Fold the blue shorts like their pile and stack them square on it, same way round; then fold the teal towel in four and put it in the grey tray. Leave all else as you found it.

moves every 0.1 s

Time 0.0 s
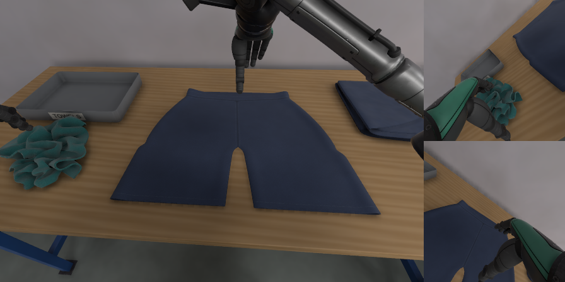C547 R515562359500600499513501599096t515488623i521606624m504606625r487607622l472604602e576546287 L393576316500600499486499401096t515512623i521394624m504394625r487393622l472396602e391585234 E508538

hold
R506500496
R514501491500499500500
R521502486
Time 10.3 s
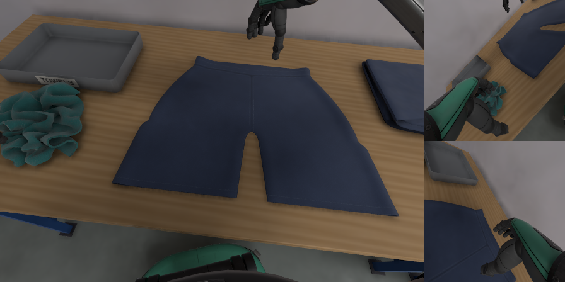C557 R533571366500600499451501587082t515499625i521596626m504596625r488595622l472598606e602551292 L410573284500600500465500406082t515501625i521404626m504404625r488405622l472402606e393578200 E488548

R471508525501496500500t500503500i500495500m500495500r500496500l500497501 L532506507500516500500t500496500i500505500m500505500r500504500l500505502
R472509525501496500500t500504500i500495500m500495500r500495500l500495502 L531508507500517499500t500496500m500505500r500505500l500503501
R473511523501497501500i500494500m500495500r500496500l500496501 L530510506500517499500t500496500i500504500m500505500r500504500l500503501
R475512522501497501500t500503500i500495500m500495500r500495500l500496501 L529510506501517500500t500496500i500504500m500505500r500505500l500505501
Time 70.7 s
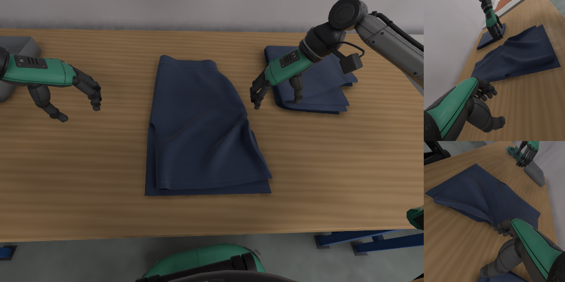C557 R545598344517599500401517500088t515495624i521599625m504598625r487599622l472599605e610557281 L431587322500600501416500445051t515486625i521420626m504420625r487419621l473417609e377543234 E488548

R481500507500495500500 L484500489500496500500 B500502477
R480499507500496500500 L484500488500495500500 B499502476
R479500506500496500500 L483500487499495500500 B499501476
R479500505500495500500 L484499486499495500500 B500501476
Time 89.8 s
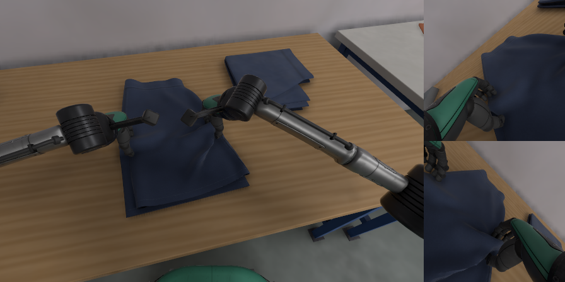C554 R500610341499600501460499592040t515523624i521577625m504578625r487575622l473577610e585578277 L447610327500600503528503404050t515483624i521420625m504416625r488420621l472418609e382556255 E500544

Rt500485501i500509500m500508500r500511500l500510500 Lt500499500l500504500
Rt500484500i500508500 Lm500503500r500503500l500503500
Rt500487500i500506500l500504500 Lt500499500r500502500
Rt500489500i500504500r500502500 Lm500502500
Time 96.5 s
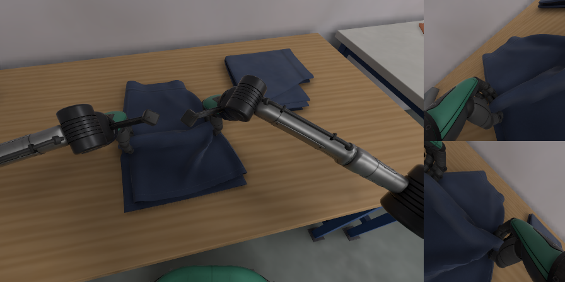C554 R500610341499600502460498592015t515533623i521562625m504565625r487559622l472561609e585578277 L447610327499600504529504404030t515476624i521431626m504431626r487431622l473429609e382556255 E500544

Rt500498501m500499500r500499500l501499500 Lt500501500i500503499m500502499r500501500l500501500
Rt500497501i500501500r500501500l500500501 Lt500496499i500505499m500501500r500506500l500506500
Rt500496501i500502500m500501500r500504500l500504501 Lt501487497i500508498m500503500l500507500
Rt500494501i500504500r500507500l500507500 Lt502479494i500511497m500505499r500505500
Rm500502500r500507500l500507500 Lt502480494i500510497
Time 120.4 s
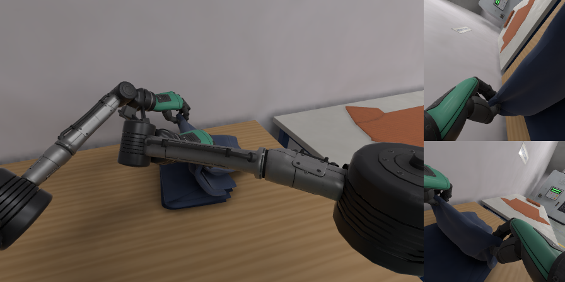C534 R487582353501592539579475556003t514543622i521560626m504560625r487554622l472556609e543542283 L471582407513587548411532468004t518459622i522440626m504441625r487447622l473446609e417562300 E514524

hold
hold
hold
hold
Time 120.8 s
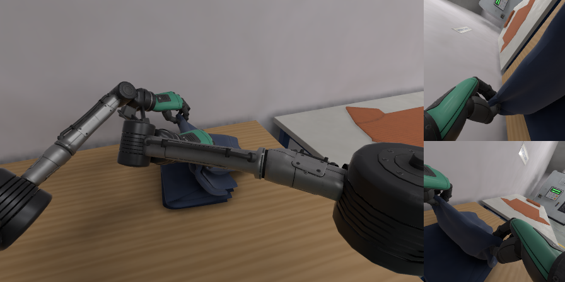C533 R487582353501592540579475556003t514543622i521560626m504560625r487554622l472556609e544543283 L471582407513587548411532468004t518459622i522440626m504441625r487447622l473446609e418562301 E514524

hold
hold
hold
R502499500 L502499500 B499501500
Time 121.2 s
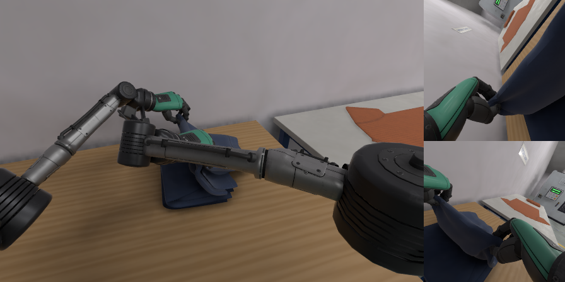C533 R487582353501592540579475556003t514543622i521560626m504560625r487554622l472556609e544543283 L471582407513587548411532468004t518459622i522440626m504441625r487447622l473446609e418562301 E514524

R505499501 L504499501 B498503500
R506499501 L506499501 B497506500
R507499501 L508499502 B496508500
R509499502 L510499503 B495510500
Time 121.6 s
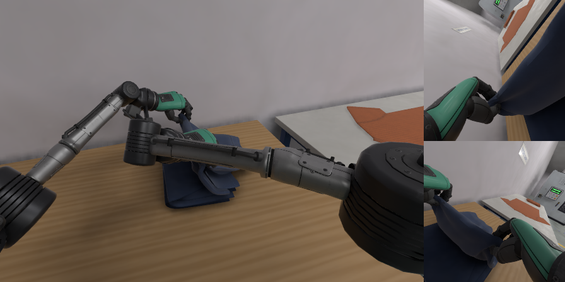C533 R489582354501592539579475556003t514543622i521560626m504560625r487554622l472556609e545543283 L473582408513587548411532468004t518459622i522440626m504441625r487447622l473446609e419561301 E514524

R512499503 L512499503 B494511500
R514499503 L513499503 B493512500
R515499503 L514499503 B492513500
R514499503 L514499503 B493514500
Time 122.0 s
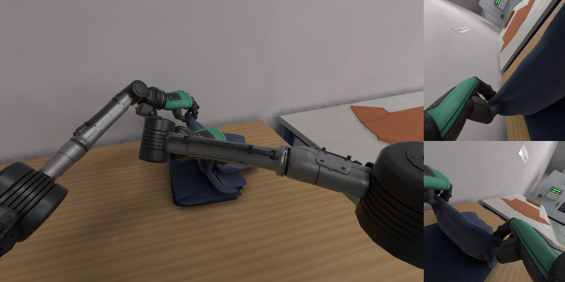C533 R495582356501592539579475556003t514543622i521560626m504560625r487554622l472556609e551543284 L480582410513587548411532468004t518459622i522440626m504441625r487447622l473446609e424560303 E514524

R514499503 L514499504 B493513500
R513499503 L513500504 B493512500
R513499502 L513499503 B494511500
R511499501 L511498502 B495510500
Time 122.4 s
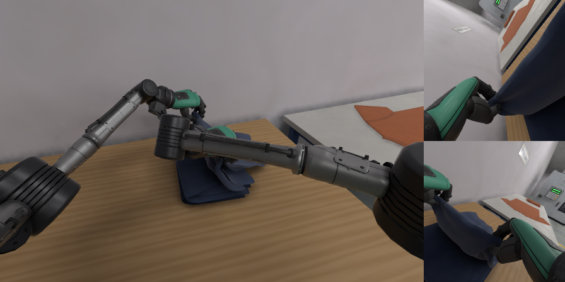C533 R501582357501592540579475556003t514543622i521560626m504560625r487554622l472556609e556543284 L485582411513587548411532468004t518459622i522440626m504441625r487447622l473446609e429559305 E514524

R508500502 L509499502 B495508500
R506500502 L505500502 B496506500
R504499500 L503499501
hold
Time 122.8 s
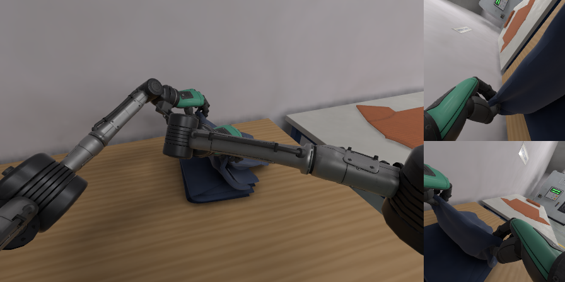C533 R504582358501592540579475556003t514543622i521560626m504560625r487554622l472556609e559543284 L488582412513587548411532468004t518459622i522440626m504441625r487447622l473446609e432559306 E514524

hold
hold
hold
R499499499 L499499499
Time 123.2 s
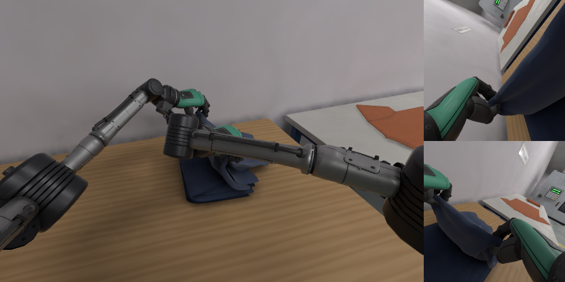C533 R504582358501592539579475556003t514543622i521560626m504560625r487554622l472556609e559543284 L488582412513587548411532468004t518459622i522440626m504441625r487447622l473446609e431559306 E514524

hold
hold
hold
R495502498 L495502498
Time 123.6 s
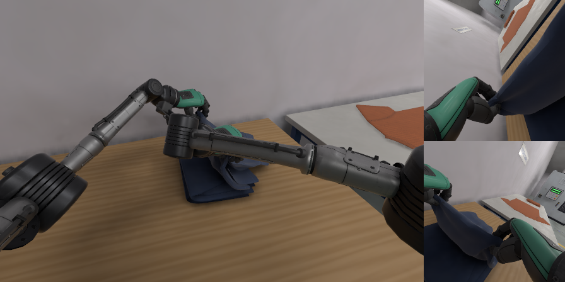C533 R504583358501592539579475556003t514543622i521560626m504560625r487554622l472556609e559543284 L488582412513587548411532468004t518459622i522440626m504441625r487447622l473446609e431559306 E514524

R490505496501500499500 L490506497501500499500
R488507496502501498500 L488508496501501499500
R488507497 L488508497
R489507496 L490507497501501499500
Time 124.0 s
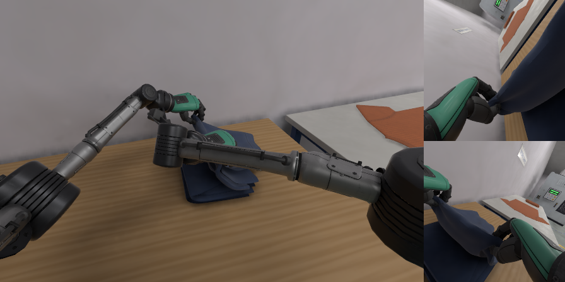C533 R500585357503591541579473555003t514543622i521560626m504560625r487554622l472556609e554545284 L484585411514586549411533469004t518459622i522440626m504441625r487446622l473446609e428562304 E514524

R491507496501500499500 L491507497
R491507497502501499500 L490508497
R491508497502501499500 L491508497501500499500
R491508497 L492508497
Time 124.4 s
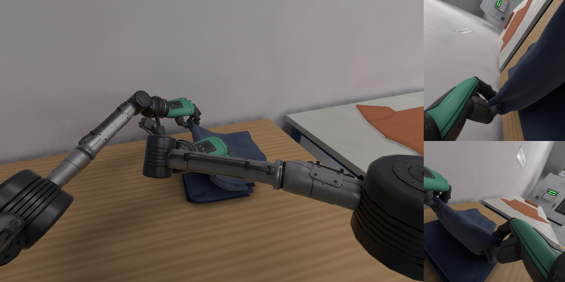C533 R496589356505590543579471554003t514543622i521560626m504560625r487554622l472556609e550547283 L480589410516585550411535470004t518459622i522440626m504441625r487447622l473446609e424565302 E514524

R492508497501500499500 L492508498501501499500
R493508497501500498500 L493508498
R493508497501501498500 L493509498500501499500
R492508497502501499500e490510498 L493508498501500499500
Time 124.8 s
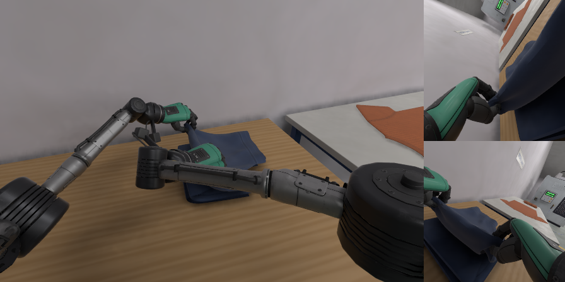C533 R492593355507590544579468553003t514543622i521560626m504560625r487554622l472556609e545549283 L477593409518585550411536471004t518459622i522440626m504441625r487446622l473446609e423567301 E514524

R494508498502501499500e492512497 L493509497501500499500
R494509498501500499500e492512497 L494509498501501499500
R494509498501500499500e492510497 L494509498
R495509497501501498500e492511496 L495510498500500499500
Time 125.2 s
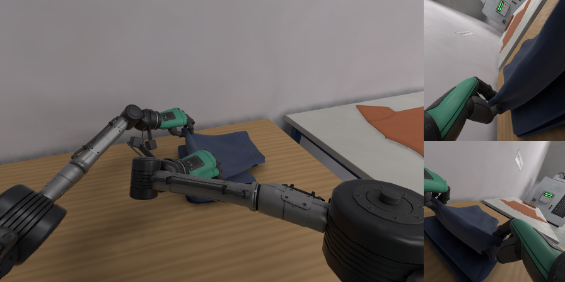C533 R490596355509589545579466552003t514543622i521560626m504560625r487554622l472556609e542554282 L475596408520584551412538472004t518459622i522440626m504441625r487446622l473446609e421569299 E514524

R496508497e493510497 L495508499500500499500
R497505498501500499500 L497505499
hold
R500499500 L500499500501500500500
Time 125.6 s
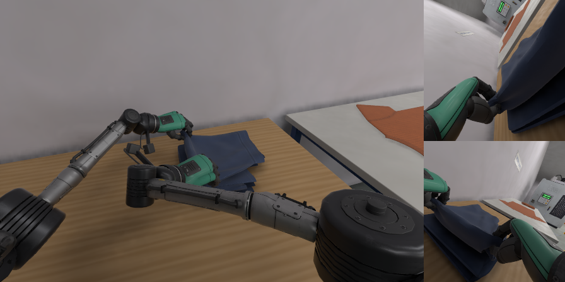C534 R489599354511588546578464551003t514543622i521560626m504560625r487554622l472556609e540557281 L473599408521584551412539472004t518459622i522440626m504441625r487446622l473446609e421570298 E514524

hold
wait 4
R500500500
hold
R499500499
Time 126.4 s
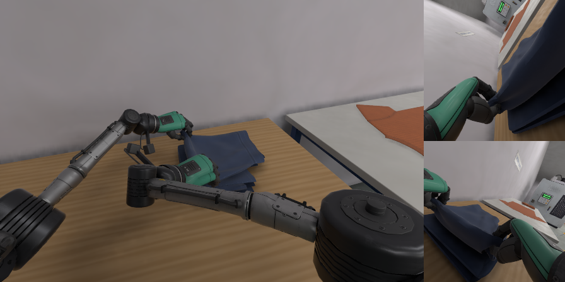C533 R489599354511588546578464551003t514543622i521560626m504560625r487554622l472556609e540557281 L473599408521583551412539472004t518459622i522440626m504441625r487446622l473446609e421571298 E514524

hold
hold
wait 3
R499501499501500501500 L498501499500500499500
R497503498501499501500 L497503498
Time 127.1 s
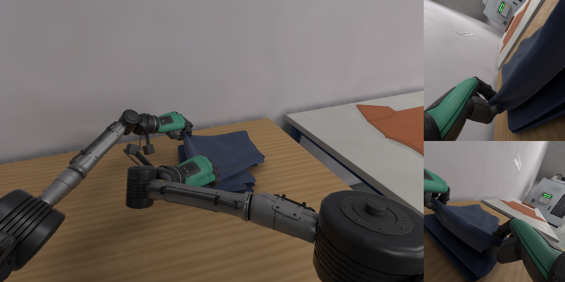C533 R488600354510588547579464551003t514543622i521560626m504560625r487554622l472556609e540557281 L473600408521583551412540472004t518459622i522440626m504441625r487446622l473446609e421571298 E514524

R496506497501498501500 L495506498501501499500
R495507497501498501500e500508498 L495507498501501498500
R495507497501498501500e500510497 L495507497501501498500
R495506497501498501500e500510497 L495506497501501498500
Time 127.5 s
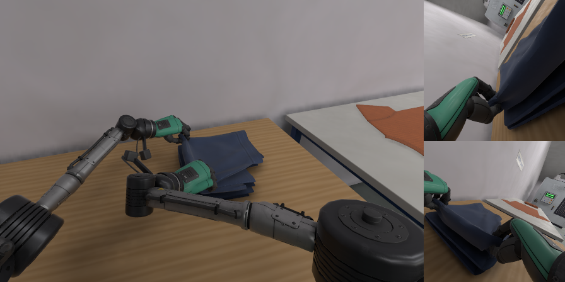C533 R486603353507588548577465553003t514543622i521560626m504560625r487554622l472556609e540560280 L471602407524582552413542474004t518459622i522440626m504441625r487446622l473446609e420573297 E514524

R496505498501498501500 L495506497
R496504498501498501500i499487495 L496505498
R497502498500498501500t503515494 L497502499
R499501499499498501500i499487496 L498501499499500502500t499484494
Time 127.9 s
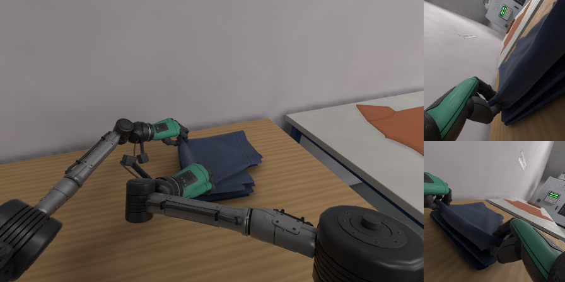C533 R485604352505587548576466555003t514543623i521561626m504560625r487554622l472556609e540562279 L469604406525582552413543474004t518459622i522440626m504441625r487446622l473446609e419574296 E514524

R499500499498498502500t503510496i500490497m500495498r500501500l500501500 L499500499499499503500t499489496i499512496m500505498r500500499l500498500
R499500499497498503500t502499500i500496499m500499500r500505500l500505500 L499499500499498503500t497500500i499505498m500501499r500495499l499494500
R499499499497497503500t501491501i500500499m500501500r500507500l500507500 L499500500498498504500t497507502i499500499m500498500r500493499l500494500
R498499500497497503500t501491501 L498499500498498504500t497508502i499499499r500493500l500493500
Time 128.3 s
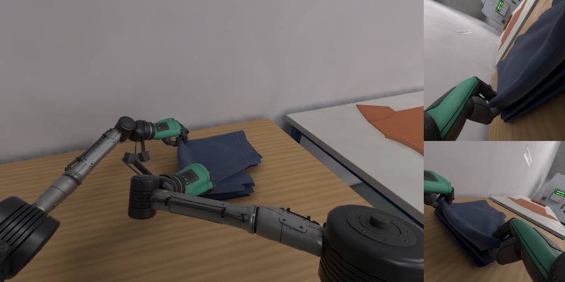C533 R484605352500589545575471559009t515537623i521560625m504560625r487559622l472561609e542562280 L468605406519584550412537471010t516464624i521440626m504439625r487441621l472440609e419573296 E514524

R498499500497497503500t500488501i500504499m500505500r500507500l500507500 L498499499498498504500t498510501i500495499m500495500r500492500l500492500
R499500499497496503500t500493501i500503500m500503500r500503500l500503500 L498499499498498504500t499506500i500497499m500498500r500497500l500496500
R499500500497496504500t500494500i500506500m500506500r500506500l500506500 L499499499498498504500t499508500i500494500m500495500r500495500l500493500
R499500500497497504500t500498500i500503500m500503500r500503500l500503500 L499499499498498504500t500502500i500498501m500498500r500498500l500497500
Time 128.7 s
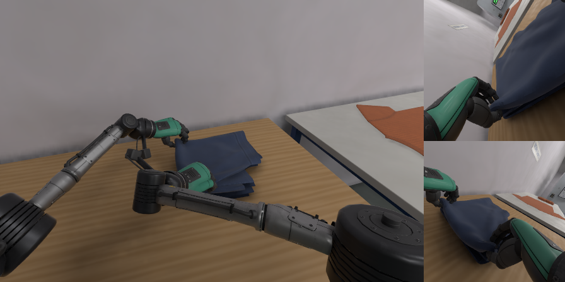C533 R483605352493591540574478564023t515528624i521565625m504565625r487565622l472567609e545562280 L467605406512587548411531468024t515473625i521434625m504435625r487435622l472433609e418571296 E514524

R499500500497497503500t500496500i500505500m500505500r500506500l500506500 L499500499498498504500t500504500i500495501m500495500r500494500l500494500
R499499500498498502500t500498500m500502500r500503500l500503500 L499499500498498504500t501501500i500498500m500497500r500497500l500497500
R499499500498498502500t500496500i500504500m500504500r500505500l501504500 L499500500498498503500t500503500i500496500m500495500r500495500l500495500
R499500499498498502500r500503500 L499499499498499502500
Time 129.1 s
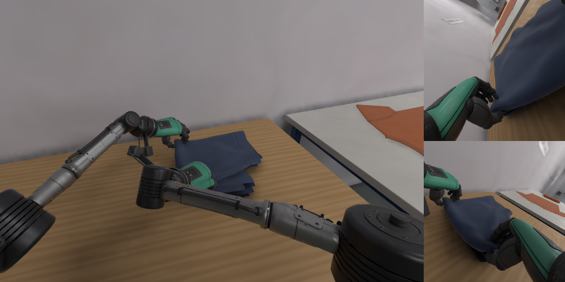C533 R482605352489592537572482567029t515525624i521569625m504568625r487569622l472571609e547562280 L467605406507588546410526464029t515475625i521431625m504431625r487431622l472429609e417570297 E514524

Lt500502500
Rl500501500 L500499500500500501500
R500499500
L500500500
hold
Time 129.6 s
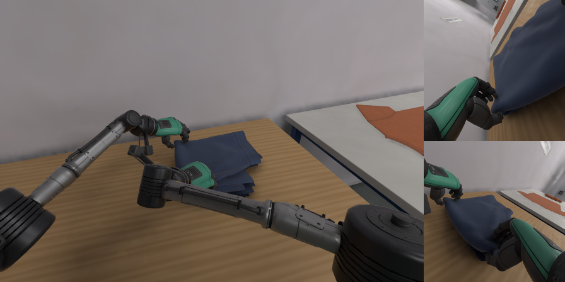C533 R482605351488593536572483568033t515523624i521570625m504571625r487572622l473573609e548563280 L467605405505589545410524464033t515477625i521429626m504429625r487428622l472426609e417569297 E514524

hold
R498499499t500497500i500504500m500503500r500503500l500503500 L499499499t500503500i500497500m500497500r500497500l500497500
R497499499 L498498499t500502500i500498500m500498500r500498500l500498500
R497498499t500494500i500506500m500506500r500505500l500506500 L497497499t500506500i500494500m500495500r500495500l500495500
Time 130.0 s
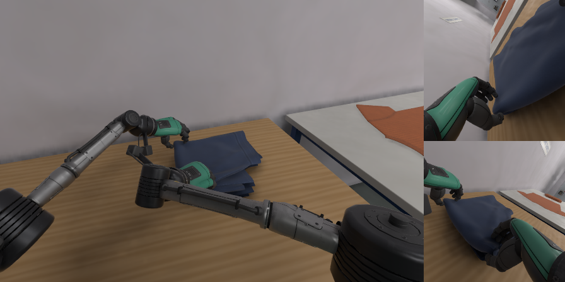C533 R481605351488593536572483568038t515521624i521574625m504573625r487574622l473576609e547563280 L466605405505589545410524464037t515479625i521427626m504427625r487426622l472424609e417569297 E514524

R497497498t500497500i500502500m500503500r500502500l500503500 L497497499t500502500i500498500m500499500r500499500l500499500
R497496497t500494500i500505500m500506500r500506500l500506500 L497496499t500507500i500493500m500494500r500494500l500494500
R498495497t500498500i500502500m500502500r500502500l500502500 L497495499t500502500i500499500m500499500r500499500l500499500
R499495498t500493500i500507500m500507500r500507500l500506500 L496494499t500507500i500494500m500493500r500493500l500494500
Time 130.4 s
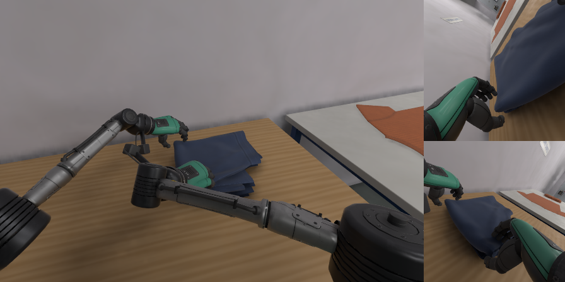C533 R480603350488592536572483568048t514516624i521578625m504578625r487579622l473581610e546562280 L465603405505589546410524464047t515484625i521422626m504422625r487422622l472420610e416569297 E514524

R500493498500499500500t501498500i500502500m500502500r500502500l500501500 L496494499t500501500i500499500m500498500r500498500l500499500
R501488497498496501500t501495500i500505500m500505500r500505500l500505500 L496489498t500506500i500494500m500494500r500494500l501495500
R503483496497493501500t500498500i500501500m500501500r500501500l500501500e516487504 L496483497t500501500i500498500m500499500r500499500l500498500
R504477495496491501500t500496500i500503500m500503500r500503500l500503500e519479506 L496476496t500504500i500496500m500496500r500496500l500496500
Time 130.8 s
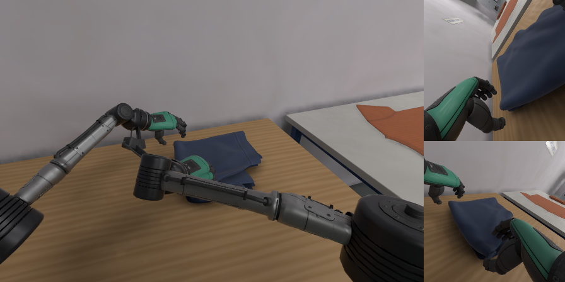C533 R481598349484593532567486573057t515511624i521583625m504583625r487583622l472585610e550560281 L463598404505589546410524464056t514488625i521418626m504418625r487417622l472415610e414568296 E514524

R504472493496491501500t500498500e520474506 L496472495m500498500
R505473492496491501500t500497500i500503500m500503500r500503500l500503500e521473505 L495474494t501503500i500497500m500497500r500497500l500497500
R505477491496491501500e520475503 L494477493
R506483491497491499500e518483501 L493482492498497499500
